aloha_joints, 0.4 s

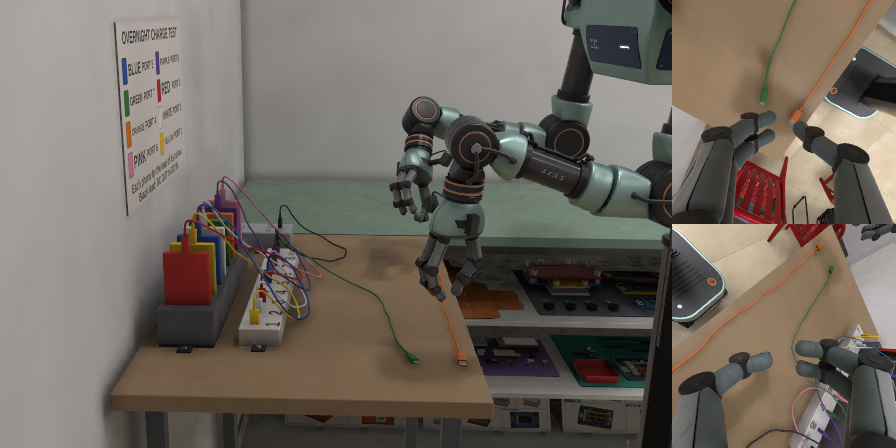R joints 0 6 103 43 -92 -43, 448 -123 998, 13 61 -78, 61 57 55, 22, tips 0 -20 130, 12 19 131, -12 19 130. L joints 3 3 107 7 -104 26, 445 240 983, 9 -5 -99, -91 -41 -6, 18, tips 0 18 145, 12 -17 146, -12 -17 146. Torso joints 908. Base. Camera 673 1335 1398, -5 -96 -27, -100 4 1
[0.047, 0.059, 1.866, 0.115, -1.822, 0.454, 0.14, 0.000, 0.018, 0.145, 0.012, -0.017, 0.146, -0.012, -0.017, 0.146, 0.003, 0.097, 1.804, 0.748, -1.609, -0.747, 0.17, 0.000, -0.020, 0.130, 0.012, 0.019, 0.131, -0.012, 0.019, 0.130, 0.908, 0.000, 0.000, 0.000]

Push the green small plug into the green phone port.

[0.051, 0.058, 1.859, 0.113, -1.821, 0.453, 0.15, 0.000, 0.018, 0.145, 0.012, -0.017, 0.147, -0.012, -0.017, 0.146, 0.007, 0.097, 1.798, 0.748, -1.608, -0.748, 0.17, 0.000, -0.020, 0.130, 0.012, 0.019, 0.131, -0.012, 0.020, 0.130, 0.908, -0.027, -0.015, 0.168]
